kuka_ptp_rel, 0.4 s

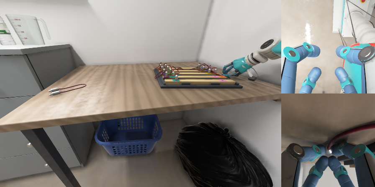R joints 46 56 -9 28 78 -48 -86, 622 -681 18, 71 -2 -71, 53 69 50, 7, tips 0 -14 122, 14 0 122, 0 7 118, -7 0 118. L joints 150 92 -112 134 -39 93 18, 232 280 309, -17 0 -99, 70 -71 -12, 34, tips 0 24 123, 24 0 123, 0 -24 123, -24 0 123. Torso joints 366. Base. Head -14 29. Camera 166 -22 204, 85 -22 -48, -25 -97 0

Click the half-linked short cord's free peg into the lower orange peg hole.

R: PTP_REL {A1 0.47, A2 -0.31, A3 0.09, A4 -1.14, A5 0.17, A6 0.18, A7 -0.92}
R: GRIP(0.0)
R: SET_thumb({thumb_x 0.0, thumb_y 15.3, thumb_z -17.8})
R: SET_index({index_x -17.4, index_y 0.0, index_z -27.8})
R: SET_middle({middle_x 0.0, middle_y -16.4, middle_z -23.9})
R: SET_ring({ring_x 16.5, ring_y 0.0, ring_z -23.4})
L: PTP_REL {A1 -0.03, A2 -0.12, A3 0.00, A4 -0.07, A5 0.01, A6 -0.04, A7 -0.01}
L: GRIP(34.7)
